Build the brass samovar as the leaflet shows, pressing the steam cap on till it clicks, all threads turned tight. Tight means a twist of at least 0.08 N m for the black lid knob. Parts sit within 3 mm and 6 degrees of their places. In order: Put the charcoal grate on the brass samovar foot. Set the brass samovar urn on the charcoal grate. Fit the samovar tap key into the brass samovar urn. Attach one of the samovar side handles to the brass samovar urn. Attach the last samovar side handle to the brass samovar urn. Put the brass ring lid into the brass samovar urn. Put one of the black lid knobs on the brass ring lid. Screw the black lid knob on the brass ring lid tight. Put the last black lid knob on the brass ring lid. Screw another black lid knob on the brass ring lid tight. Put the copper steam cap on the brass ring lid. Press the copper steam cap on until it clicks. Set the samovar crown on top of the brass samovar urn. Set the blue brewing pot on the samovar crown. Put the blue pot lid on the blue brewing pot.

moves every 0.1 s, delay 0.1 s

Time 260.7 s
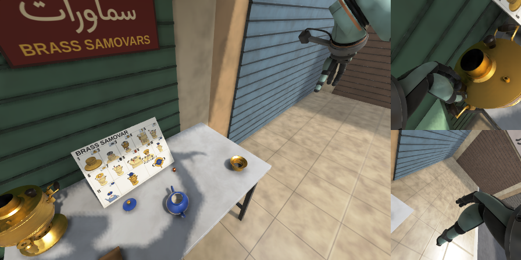C537 R596542362500600500581499558081t513490603i518589604m503590605e606512280 L332625304500600499557499418029t513482605i521440606m506440606e363556218

L499498499501448500500
L499498499500446500500
L500497499500446500500
L502498500499446500500
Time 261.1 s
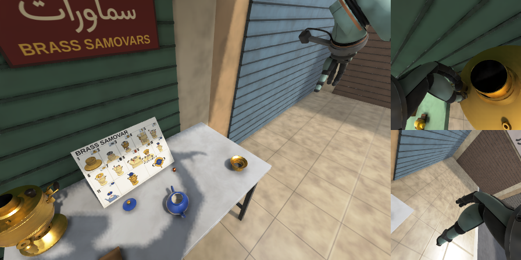C537 R596542361500600500581499558081t513490603i518589604m503590605e606512280 L332625304501600500598499480029t513482605i521440606m506440606e363563226

L502498500499446500500
L502498500499460501500
L502499499499482500500
L502499498
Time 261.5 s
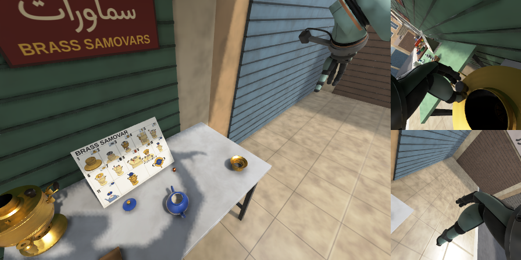C537 R596542361500600500581499558081t513490603i518589604m503590605e606512279 L332624304500600500586500550029t513482605i521440606m506440606e367572242

L501498498500500500500
hold
hold
hold
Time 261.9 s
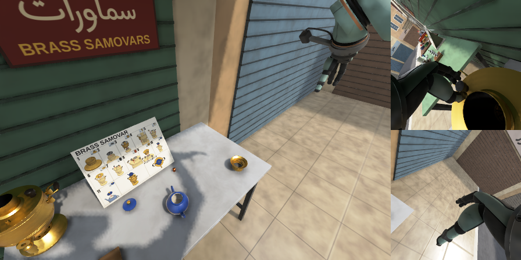C537 R596541361500600501581499558081t513490603i518589604m503590605e607512279 L332625304500600500584500554029t513482605i521440606m506440606e367572244

hold
L501499499
L501499499
hold
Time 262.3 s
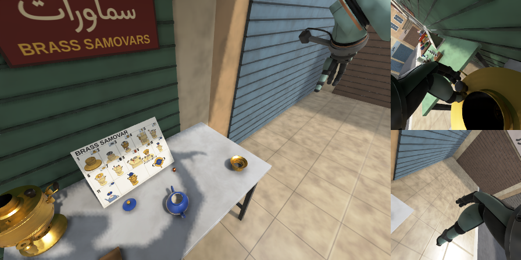C537 R596542361500600500581499558081t513490603i518589604m503590605e607512279 L332625304500600500584500554029t513482605i521440606m506440606e367572244

hold
Lt500499500i499502500m500501500
Lt500494500i499506500m500506500
Li500506500
